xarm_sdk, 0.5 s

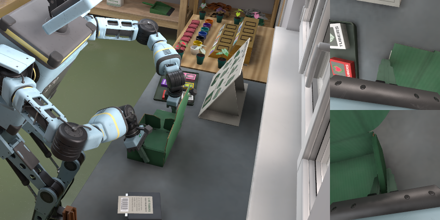R 540 -113 25, 50 -1 -86, -2 -100 0, 9. L 557 272 14, 0 27 -96, -2 -96 -27, 0. Base. Camera 862 -1343 1108, -18 81 -55, 96 26 8
right.set_servo_cartesian([539.6, -112.8, 24.8, -180.0, -30.3, -1.1])
right.set_gripper_position(71)
left.set_servo_cartesian([556.7, 272.3, 14.1, -164.5, 0.2, -0.8])
left.set_gripper_position(0)
base.move(0.0, 0.0, 0.0)

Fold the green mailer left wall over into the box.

right.set_servo_cartesian([540.5, -112.7, 18.8, -180.0, -30.4, -1.0])
right.set_gripper_position(57)
left.set_servo_cartesian([557.0, 270.1, 39.9, -176.6, -0.1, -1.0])
left.set_gripper_position(26)
base.move(-0.1, 0.0, 0.0)
